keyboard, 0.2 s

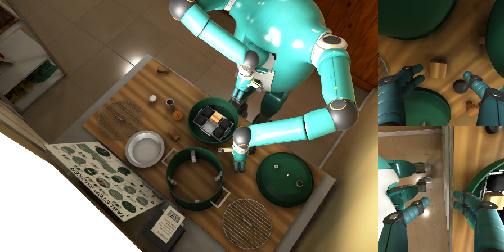R 162 1108 666, 0 100 0, -64 0 -77, 45, tips 0 -31 145, 12 31 146, -12 31 146. L 127 1159 389, 1 100 0, 1 0 100, 78, tips 0 54 146, 12 -42 147, -12 -41 147. Base. Camera 2087, -6 90 42, 100 6 0

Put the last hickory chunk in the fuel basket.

L> f1 x15 thumb 0 -6 0
